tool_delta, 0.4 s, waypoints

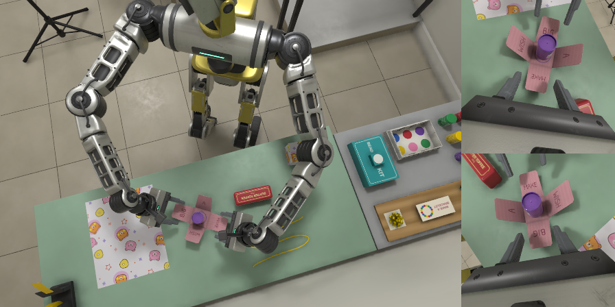R -185 888 -3, 55 82 -16, -27 0 -96, 60. L -32 887 -48, -58 80 13, 25 3 97, 66. Base. Camera 940, 0 97 22, 100 0 0

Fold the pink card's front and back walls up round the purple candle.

R500500500500501500500 L504500478510509468500 B500500500
